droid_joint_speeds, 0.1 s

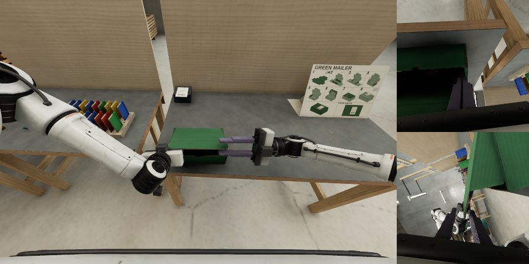R joints 63 57 -99 90 6 57 -9, 423 -85 963, 0 100 0, -48 0 -87, 36. L joints 97 21 -136 127 -162 80 136, 483 113 886, 79 -2 -61, -3 100 -7, 2. Torso joints 387. Base. Head 0 48. Camera 148 0 1353, 66 0 -75, 0 -100 0

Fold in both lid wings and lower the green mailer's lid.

[0.00, 0.01, 0.00, 0.02, 0.00, -0.01, 0.00, 1.00, 0.00, 0.00, 0.00, 0.01, 0.00, 0.02, 0.00, 0.81, 0.000, 0.000, 0.000, 0.00, 0.00, 0.00]
